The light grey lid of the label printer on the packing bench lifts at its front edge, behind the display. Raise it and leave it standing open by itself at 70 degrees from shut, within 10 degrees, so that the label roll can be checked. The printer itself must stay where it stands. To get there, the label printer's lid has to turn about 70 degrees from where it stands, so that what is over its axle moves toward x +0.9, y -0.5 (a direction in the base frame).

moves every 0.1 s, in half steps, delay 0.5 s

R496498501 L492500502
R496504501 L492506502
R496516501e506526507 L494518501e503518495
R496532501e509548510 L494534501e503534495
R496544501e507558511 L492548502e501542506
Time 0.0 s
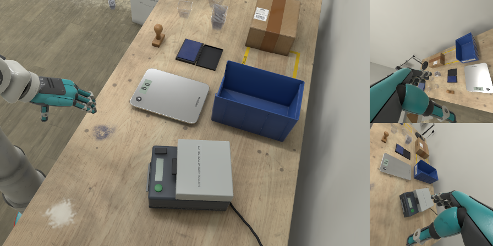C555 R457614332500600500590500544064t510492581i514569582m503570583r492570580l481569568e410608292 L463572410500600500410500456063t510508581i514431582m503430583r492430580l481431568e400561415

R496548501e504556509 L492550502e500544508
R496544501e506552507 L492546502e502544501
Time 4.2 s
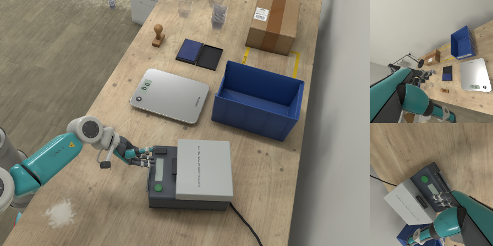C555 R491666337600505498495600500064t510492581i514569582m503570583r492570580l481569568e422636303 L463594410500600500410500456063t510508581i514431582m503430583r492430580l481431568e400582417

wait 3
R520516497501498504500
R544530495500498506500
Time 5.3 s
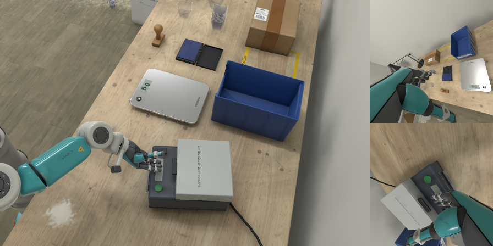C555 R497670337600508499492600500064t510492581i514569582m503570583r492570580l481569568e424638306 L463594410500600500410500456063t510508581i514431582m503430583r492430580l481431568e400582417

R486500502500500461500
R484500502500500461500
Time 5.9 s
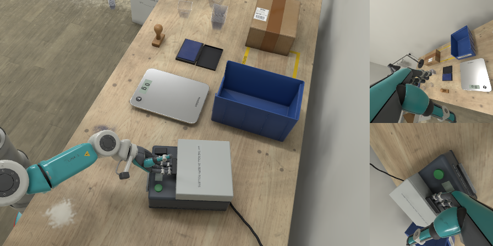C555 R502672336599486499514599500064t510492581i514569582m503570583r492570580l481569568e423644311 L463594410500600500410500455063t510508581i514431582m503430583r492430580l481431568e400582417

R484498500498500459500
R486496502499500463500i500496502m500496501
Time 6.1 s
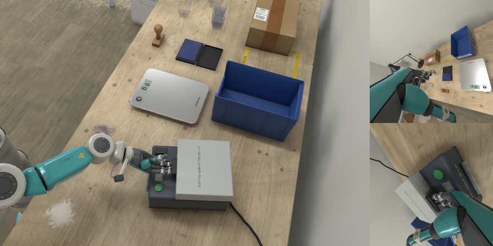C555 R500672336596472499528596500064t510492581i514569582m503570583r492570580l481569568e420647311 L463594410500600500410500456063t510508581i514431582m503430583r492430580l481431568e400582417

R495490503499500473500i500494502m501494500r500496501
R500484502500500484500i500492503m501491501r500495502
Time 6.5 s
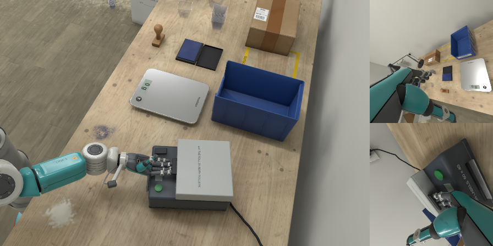C555 R498672336584445499555584499064t510492581i514573581m502574582r492573579l481569568e414655316 L463594410500600500410500455063t510508581i514431582m503430583r492430580l481431568e400582417

Ri500502499r500501499
Ri500503499
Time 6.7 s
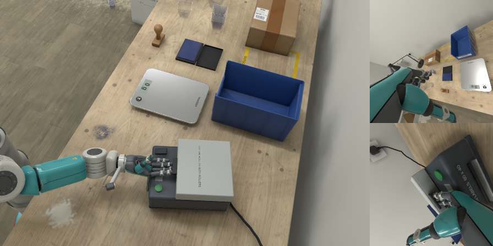C555 R497672336576436499564576499064t510492581i514572581m502573582r492572580l481569568e414657319 L463594410500600500410500455063t510508581i514431582m503430583r492430580l481431568e400582417

hold
Ri500503499
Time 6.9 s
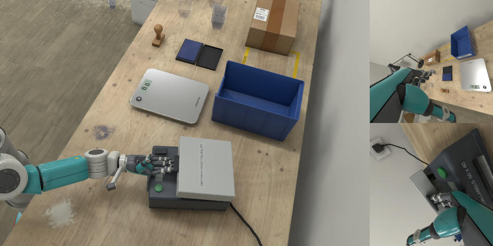C555 R497670336574432499568574499064t510492581i514567583m503568583r492570581l481569568e415657320 L463594410500600500410500456063t510508581i514431582m503430583r492430580l481431568e400582417

Ri500503499
R496496501i500501499
hold
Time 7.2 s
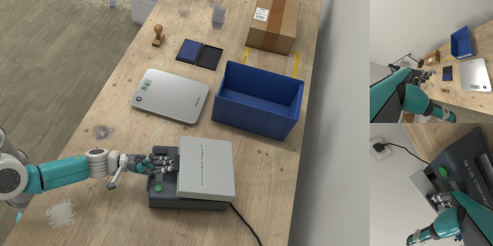C555 R497670336573432499568573499064t510492581i514567583m503570583r492570580l481569568e415657320 L463594410500600500410500456063t510508581i514431582m503430583r492430580l481431568e400582417

Ri500499500
hold
hold
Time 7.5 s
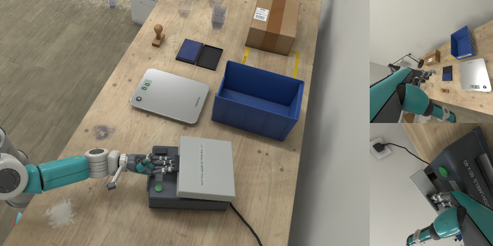C555 R497670336573432499568573499064t510492581i514569582m503570583r492570580l481569568e415657320 L463594410500600500410500456063t510508581i514431582m503430583r492430580l481431568e400582417

R506472500501502510500
R520444499501504520500
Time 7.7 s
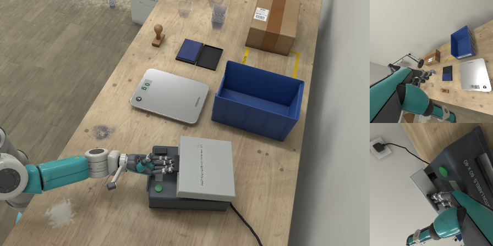C555 R497670337573432499568573499064t510492581i514570582m503570582r492570580l481569568e415657320 L463594410500600500410500456063t510508581i514431582m503430583r492430580l481431568e400582417

R534422497500502525500
R547412498501498529500
R562414501500498533500m499499500
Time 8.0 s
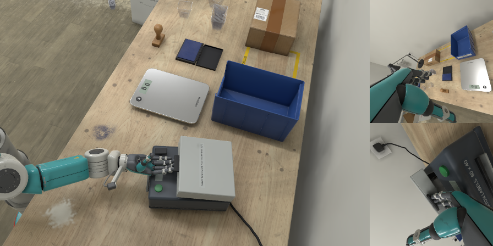C555 R497670336573432499568573499064t510492581i514570582m503570582r492570580l481569568e415657320 L463594410500600500410500456063t510508581i514431582m503430583r492430580l481431568e400582417

R572424500500500533500
R574438500500500533500
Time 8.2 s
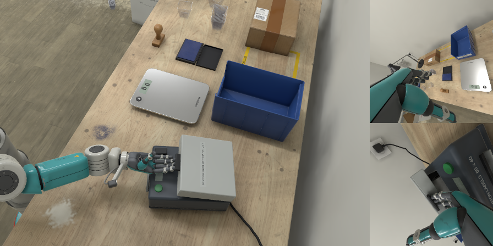C555 R499666336577436497564577498064t510492581i514569582m503570582r492570580l481569568e415657319 L463594410500600500410500455063t510508581i514431582m503430583r492430580l481431568e400582417

R570452499500500533500m500499501
R557464498501500529500
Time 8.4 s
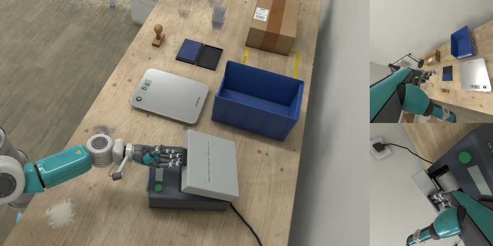C555 R504658336583444497556583498064t510492581i514569582m503570582r492570580l481569568e417655317 L462594410500600500410500456063t510508581i514431582m503430583r492430580l481431568e400582417

R541474500502498524500
R523484500503498518500
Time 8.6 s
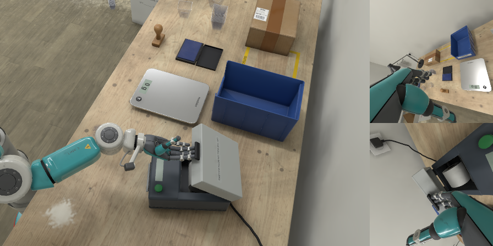C555 R512649336589454497546589498064t510492581i514569582m502570582r492570580l481569568e423647315 L463594410500600500410500456063t510508581i514431582m503430583r492430580l481431568e400582417

R509490502501500510500
Rm500500499
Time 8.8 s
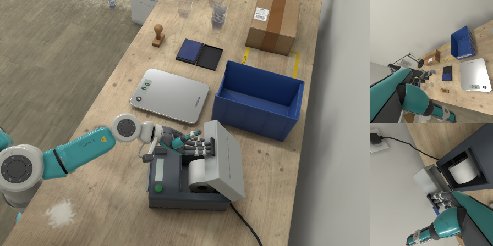C555 R520644336594466497534594498064t510492581i514569582m502570582r492570580l481569568e431640317 L463594410500600500410500455063t510508581i514431582m503430583r492430580l481431568e400582417

hold
hold
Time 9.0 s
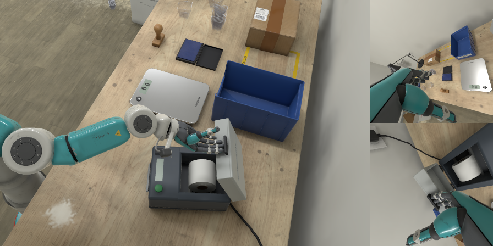C555 R527641335597476497524597499064t510492581i514569582m502570583r492570580l481569568e437633323 L463594410500600500410500455063t510508581i514431582m503430583r492430580l481431568e400582417

hold
hold
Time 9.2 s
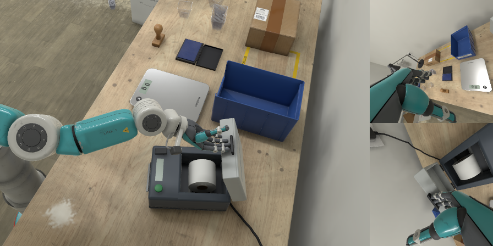C555 R530640335598481497519598499064t510492581i514569582m502569583r492570580l481569568e440629327 L463594410500600500410500455063t510508581i514431582m503430583r492430580l481431568e400582417

R488498501
hold
